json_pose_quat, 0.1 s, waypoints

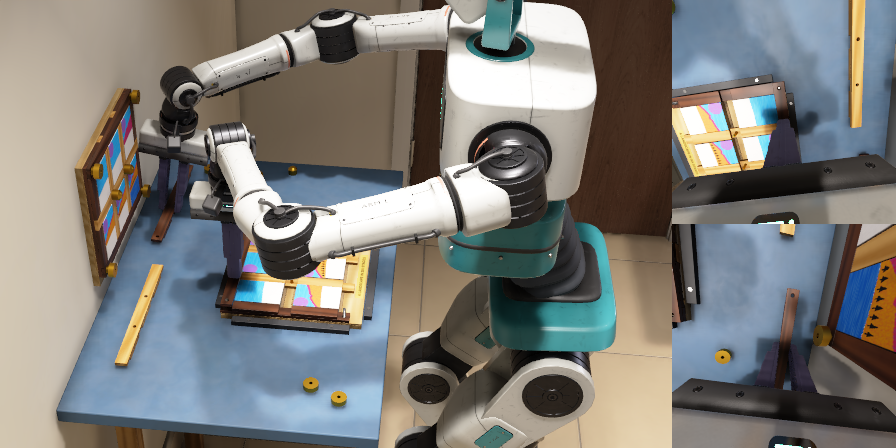R 643 -160 21, 16 -1 -99, 99 -2 16, 19. L 480 49 46, 0 0 -100, 100 0 0, 0. Base. Camera 174 1424 1207, 8 -79 -60, -99 -11 1
{"right": {"position": [0.643, -0.160, 0.021], "rotation": [0.057, 0.713, 0.697, 0.054], "gripper": 0.019}, "left": {"position": [0.480, 0.049, 0.046], "rotation": [0.001, 0.706, 0.708, 0.001], "gripper": 0.000}, "base": [0.000, 0.000, 0.000]}

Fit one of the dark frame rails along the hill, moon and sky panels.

{"right": {"rotation": [0.055, 0.710, 0.700, 0.052], "gripper": 0.009}, "left": {"position": [0.481, 0.051, 0.044], "rotation": [-0.005, 0.706, 0.708, -0.001]}, "base": [0.000, 0.000, 0.001]}
